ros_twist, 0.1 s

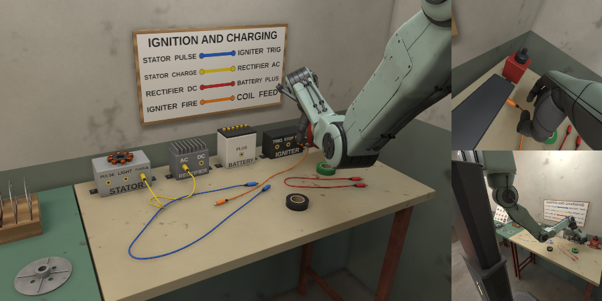R 671 -313 59, 13 8 -99, -3 -100 -8, 12, tips 22 35 129, 23 79 131, 8 53 90, -13 48 79. Base. Camera -187 502 562, 79 -45 -42, -49 -87 1

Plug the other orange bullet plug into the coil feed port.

twist: {linear: {x: -0.028, y: 0.008, z: 0.001}, angular: {x: 0.00, y: 0.00, z: 0.00}}
gripper: {position: 0.012}
thumb: {thumb_x: 0.000, thumb_y: 0.000, thumb_z: 0.000}
index: {index_x: 0.000, index_y: 0.000, index_z: 0.000}
middle: {middle_x: 0.000, middle_y: 0.000, middle_z: 0.000}
ring: {ring_x: 0.000, ring_y: 0.000, ring_z: 0.000}
cmd_vel: {linear: {x: 0.017, y: 0.000}, angular: {z: -0.02}}
